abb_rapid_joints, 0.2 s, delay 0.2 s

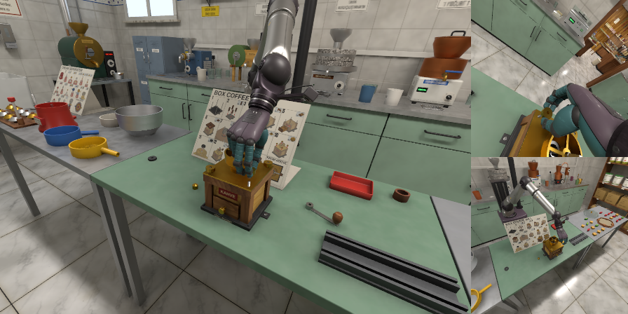R joints -37 46 -15 75 -16 29 45, 665 273 170, 1 1 -100, 100 -5 1, 18, tips 16 31 124, 24 64 125, 7 64 125, -10 41 59, -20 39 54. Torso joints 668. Base. Camera 1068 461 419, -78 -44 -45, -51 86 4
MoveAbsJ [-37.0,45.9,-14.9,74.6,-16.5,28.7,45.1], vmax, fine, tool0;
g_MoveTo 17.9;
Set_thumb [15.6,31.0,124.2];
Set_index [24.1,64.3,125.3];
Set_middle [6.6,63.7,125.0];
Set_ring [-9.6,40.9,58.6];
Set_little [-20.3,38.6,54.0];
Set_torso [667.9];
Set_base [0.0,0.0,0.0];

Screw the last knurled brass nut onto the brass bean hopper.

MoveAbsJ [-37.8,47.5,-16.0,75.0,-16.9,26.8,46.4], vmax, fine, tool0;
g_MoveTo 3.5;
Set_thumb [16.3,38.9,122.3];
Set_index [23.5,60.8,124.4];
Set_middle [6.5,60.0,123.6];
Set_ring [-9.8,41.1,58.1];
Set_little [-19.7,38.5,54.4];
Set_base [-0.1,-0.1,0.0];
